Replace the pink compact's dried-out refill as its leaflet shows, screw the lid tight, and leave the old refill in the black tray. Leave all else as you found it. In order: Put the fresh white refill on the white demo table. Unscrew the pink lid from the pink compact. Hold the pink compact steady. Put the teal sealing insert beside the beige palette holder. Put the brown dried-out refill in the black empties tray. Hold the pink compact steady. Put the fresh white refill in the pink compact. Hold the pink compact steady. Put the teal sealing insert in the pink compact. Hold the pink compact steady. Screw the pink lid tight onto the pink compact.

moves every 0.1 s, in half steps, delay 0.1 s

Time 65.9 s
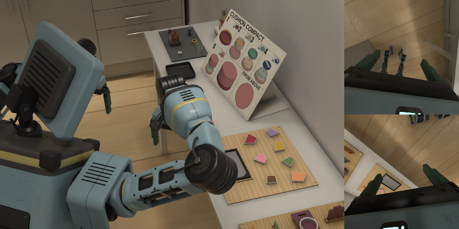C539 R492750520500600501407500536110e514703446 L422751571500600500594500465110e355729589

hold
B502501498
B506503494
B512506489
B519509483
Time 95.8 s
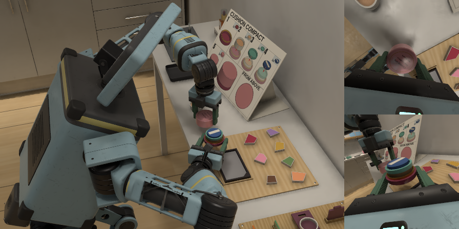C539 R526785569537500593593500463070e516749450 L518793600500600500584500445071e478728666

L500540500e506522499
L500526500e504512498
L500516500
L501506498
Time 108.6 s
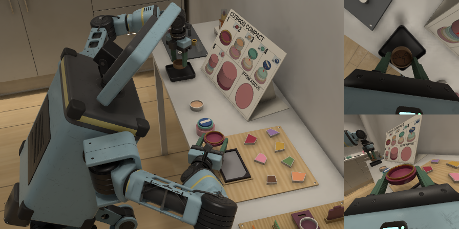C539 R526785569537500593593500463070e516749450 L495793703499600500569500427056e418743697

hold
hold
L501522498
L501542498
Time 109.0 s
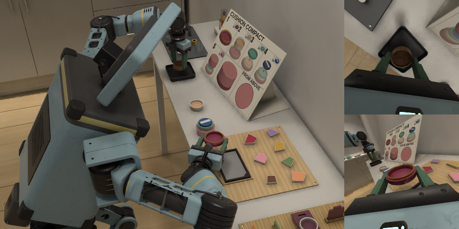C539 R526785569537500593593500463070e516749450 L495795704500600500569500427056e418743697

L500538500
L500520500
L500508500
hold
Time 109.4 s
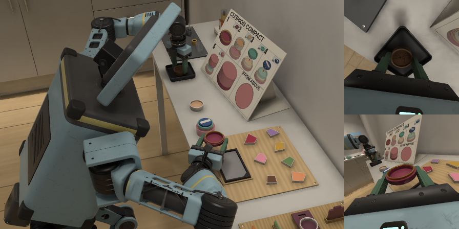C539 R526785569537500593593500463070e516749450 L495801703500600500569500427056e418744698

hold
L500502500500500500514
L500502500500500500513
L500500500
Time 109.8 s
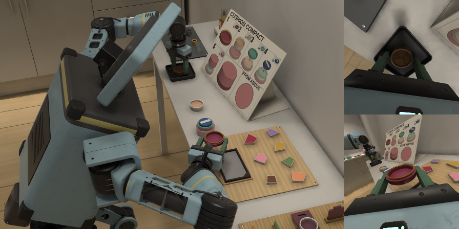C539 R526785569537500593593500463070e516749450 L495802703500600500569500427070e418744698

hold
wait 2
L500486500
Re500502500 L502474494500500500510e500488500
L509472463e506486499
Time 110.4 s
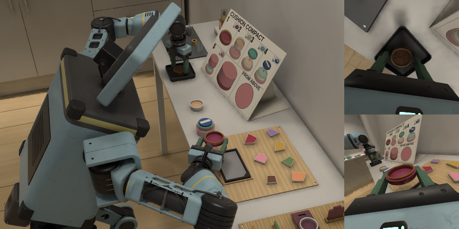C539 R526785569537500593593500463070e516749450 L495800703500600500569500427071e418744698

L517478430e514490498
L521488412e522492497
L522496408500500500500e528492497
L522500405e537492496
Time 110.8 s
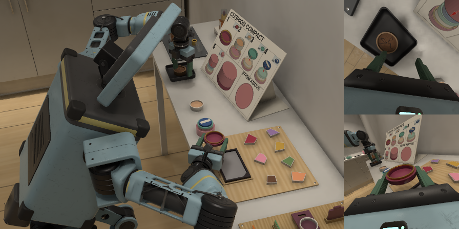C539 R526785569537500593593500463070e516749450 L499796689500600500569500427079e421742697

L522502405e542488492
L522502405
L522500405
L520502407
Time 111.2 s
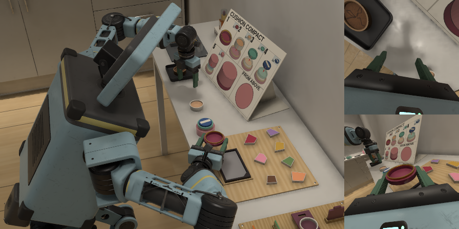C539 R526785569537500593593500463070e516749450 L504796668500600500569500427079e430739696

L520502407
L522502408
L522502408e565486473
L517506427e553486475
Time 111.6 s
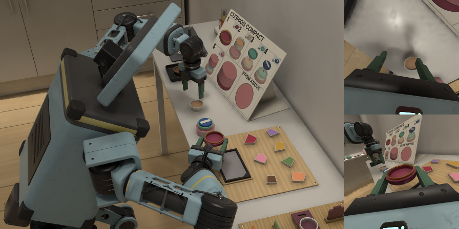C539 R526785569537500593593500463070e516749450 L509796648500600500569500427079e443738692

L511506450
L504504475
hold
hold
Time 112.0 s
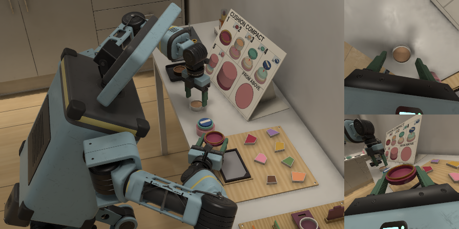C539 R526785569537500593593500463070e516749450 L511797639500600500569500427079e452736688

hold
hold
L502510501
L500522503
L499526502
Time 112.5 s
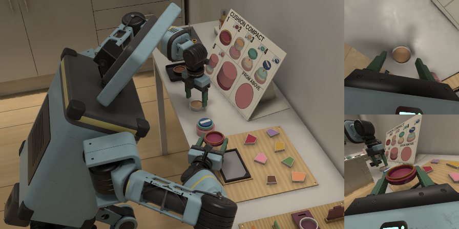C539 R526785569537500593593500463070e516749450 L511799639500600500569500427079e452737688

L500522500
hold
hold
L500500500500500500460
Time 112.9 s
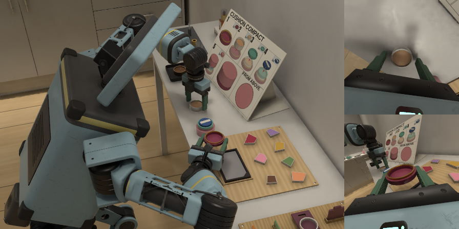C539 R526785569537500593593500463070e516749450 L511802639500600500569500427079e452738688

L500500500500500500460
L500500500500500500460
L500500500500500500460
L500500500500500500490
